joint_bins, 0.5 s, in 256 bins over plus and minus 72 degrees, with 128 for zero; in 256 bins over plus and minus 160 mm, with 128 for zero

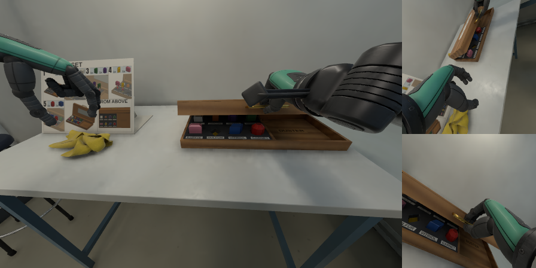R joints 105 49 -59 126 27 -83 65, 646 -124 140, 63 1 -78, 78 0 63, 0, tips 15 40 124, 25 52 126, 6 52 125, -10 43 56, -22 42 51. L joints 143 75 -78 101 114 -90 -10, 520 296 175, -1 2 -100, -70 71 2, 49, tips 16 -15 125, 24 -79 125, 6 -78 126, -10 -41 66, -21 -39 60. Torso joints 44. Base. Head 6 5. Camera 295 9 266, 85 10 -51, 9 -99 -5

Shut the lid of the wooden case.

114 136 121 141 109 131 140 0 128 128 128 128 128 128 128 127 127 128 128 128 128 128 128 128 128 128 128 128 128 128 131 128 128 128 128 128 128 128 128 128 128 128 128 128 128 128 128 128 128 128 128 128
